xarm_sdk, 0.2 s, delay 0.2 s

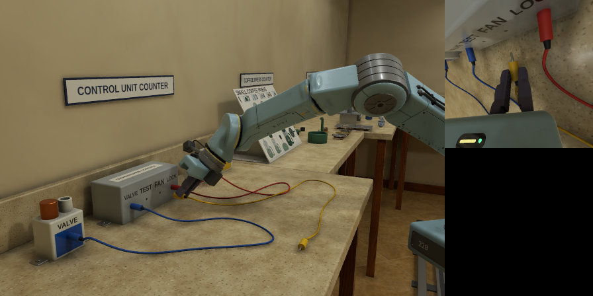R 769 -177 43, 65 -8 -76, -58 -69 -42, 12. Camera 867 686 336, -21 -95 -21, -98 22 0
arm.set_servo_cartesian([768.7, -176.6, 43.2, -150.8, -29.6, -55.4])
arm.set_gripper_position(142)

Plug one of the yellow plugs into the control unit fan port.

arm.set_servo_cartesian([780.7, -185.3, 41.9, -150.5, -29.9, -55.6])
arm.set_gripper_position(0)
